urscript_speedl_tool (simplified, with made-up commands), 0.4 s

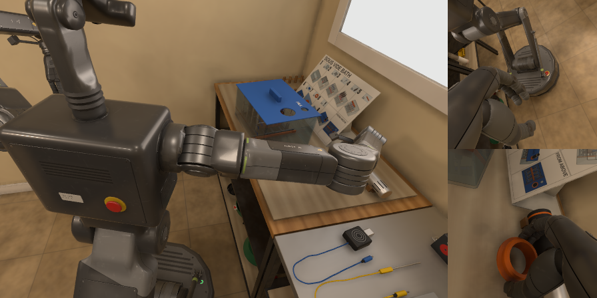R 501 665 702, 0 100 0, 31 0 95, 67, tips 15 6 124, 24 89 125, 6 88 125, -10 40 58, -21 40 53. L -600 469 841, -7 98 20, -36 -21 91, 32, tips 14 -24 124, 23 -70 125, 6 -70 125, -10 -40 66, -22 -39 59. Base. Camera 719, 2 66 75, 100 -4 0

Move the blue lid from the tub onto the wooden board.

right: speedl(in_tool([-0.001, -0.001, -0.096, 0.00, 0.00, 0.00]), a=5)
right: rq_move(115)
right: set_thumb([0.000, 0.000, 0.000])
right: set_index([0.000, 0.000, 0.000])
right: set_middle([0.000, 0.000, 0.000])
right: set_ring([-0.003, 0.004, -0.005])
right: set_little([-0.001, 0.002, -0.004])
left: speedl(in_tool([0.000, 0.000, 0.000, 0.00, 0.00, 0.00]), a=5)
left: rq_move(171)
left: set_thumb([0.000, 0.000, 0.000])
left: set_index([0.000, 0.000, 0.000])
left: set_middle([0.000, 0.000, 0.000])
left: set_ring([0.000, 0.000, 0.000])
left: set_little([0.000, 0.000, 0.000])
set_base([0.000, 0.000, 0.000])
